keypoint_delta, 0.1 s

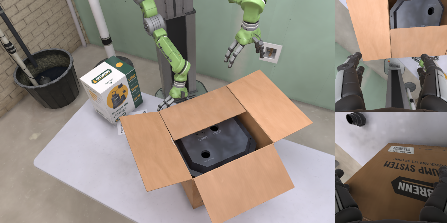R -50 1088 877, -16 91 -38, 88 30 37, 126, tips 18 -101 127, 18 102 129, -18 102 129, -18 -103 128. L 262 734 863, 0 100 0, -95 0 -30, 126, tips 18 74 147, 18 -74 147, -18 -74 147, -18 74 147. Camera 1387, -7 78 63, 100 9 0

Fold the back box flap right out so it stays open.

R503498476505499493500501502t500499499i500500499m500500499r500501500 L500500499501500501501500500
